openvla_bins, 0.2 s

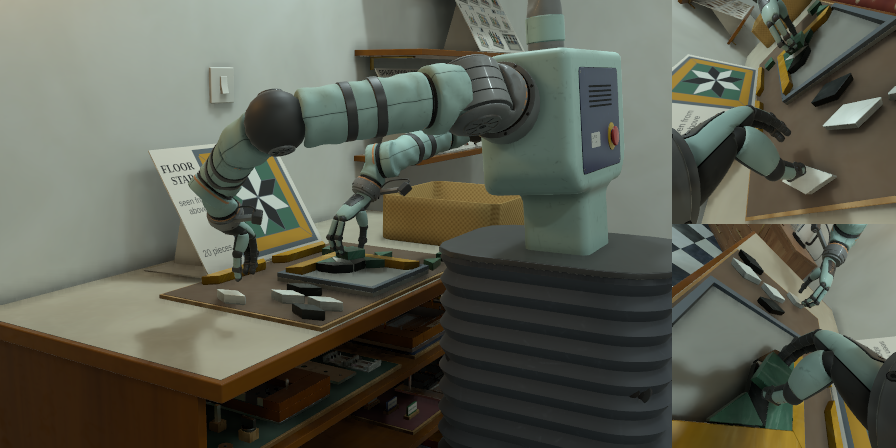R 29 50 1704, 1 98 19, -82 11 -55, 40, tips 12 12 105, 20 65 105, 5 65 105. L -173 89 1523, 0 98 18, -24 18 -95, 41, tips 12 -12 104, 20 -66 105, 6 -67 106. Base. Camera 423, 0 -98 -18

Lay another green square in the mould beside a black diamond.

99 132 107 128 87 120 79 128 128 128 128 128 128 128 128 128 115 135 117 129 136 129 133 128 128 128 128 128 128 128 128 128 128 128 128
